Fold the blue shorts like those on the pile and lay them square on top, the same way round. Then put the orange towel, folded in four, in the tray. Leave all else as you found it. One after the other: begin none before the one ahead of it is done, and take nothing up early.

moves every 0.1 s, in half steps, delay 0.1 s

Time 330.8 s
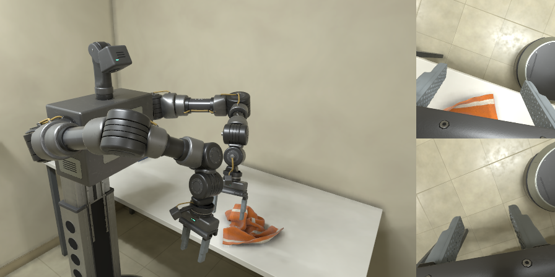C521 R486659422484598484429500570061e447563413 L517664475490594467413508549099e532582557

B499500488
R504500504 L504500504500498500500 B504500502
B513500519
B525501536
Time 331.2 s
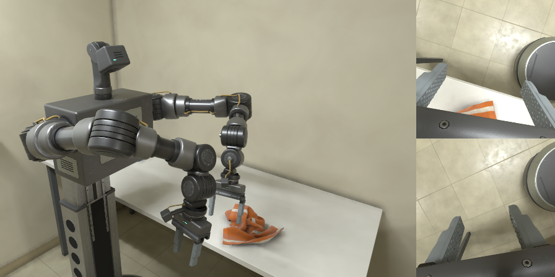C521 R487658421485598484429500570061e448563412 L518663475491594467413508548099e534582556

R508502500 L506504502 B536502551
B544503562
R510504502 L508504502 B549503568
B551503570
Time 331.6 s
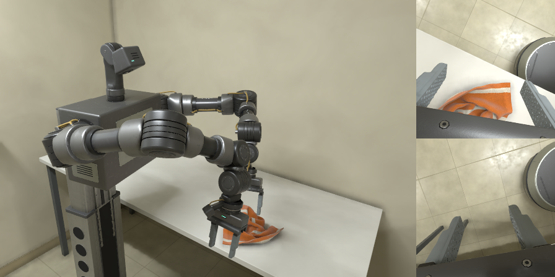C521 R516659429487598482419500559061e473563414 L538664487495594466407508535099e540582568

L498498504 B550503570
B546503565
B539502555
R496498500 B530502542
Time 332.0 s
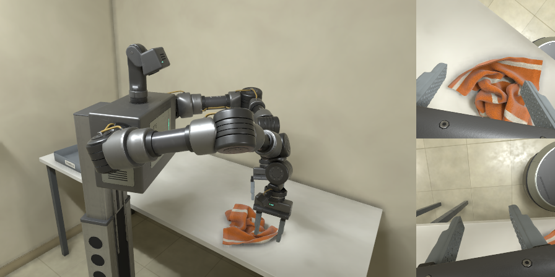C521 R552659447490597480409500542061e513563424 L563664508502594466402507516099e548582588

L496498496 B518501526
R492496496
R490496494 L490494494
R490496494
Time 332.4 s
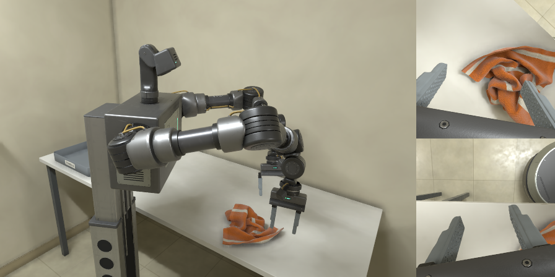C521 R563659454491597479407500537061e529563430 L570664516503594466401507510099e551582596

hold
hold
hold
hold
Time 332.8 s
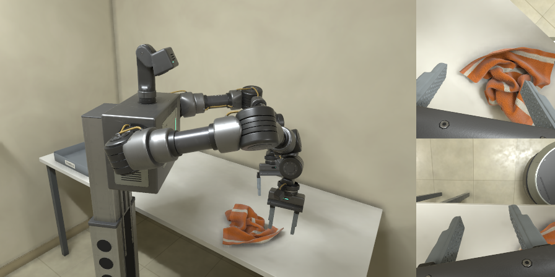C521 R562659454492597479407500537061e529563430 L569664515504594466401507510099e551582596

hold
R492500506502494500500 L498500498502502500497
R489502514504488500500 L502504500506504500500
R485506523506480500500 L506508502508508500500
